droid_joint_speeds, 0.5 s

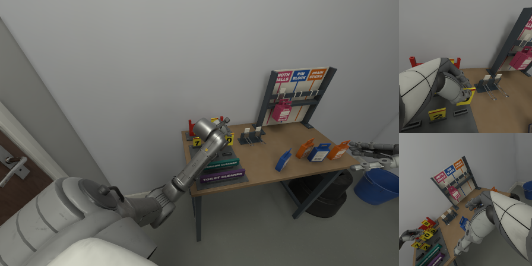R joints 34 37 -1 98 -110 69 -127, 662 -152 306, 2 87 -50, 99 -9 -10, 104, tips 9 -10 133, 25 112 135, 7 113 135, -11 113 131. L joints 21 15 -5 111 2 -75 77, 708 282 155, 52 -48 -71, -68 -73 0, 0, tips 17 -42 133, 24 -57 135, 7 -58 135, -12 -66 132. Torso joints 725. Base. Head 36 39. Camera 125 49 649, 63 46 -63, 59 -81 0

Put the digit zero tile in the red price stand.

[0.00, 0.00, 0.00, 0.00, 0.00, 0.00, 0.00, 0.00, 0.000, 0.000, 0.000, 0.000, 0.000, 0.000, 0.000, 0.000, 0.000, 0.000, 0.000, 0.000, 0.22, 0.31, 0.19, -0.30, 0.26, -0.09, -0.18, 1.00, 0.000, 0.000, 0.000, 0.000, 0.000, 0.000, 0.000, 0.000, 0.000, 0.000, 0.000, 0.000, 0.001, 0.000, 0.000, 0.000, 0.00, 0.00]
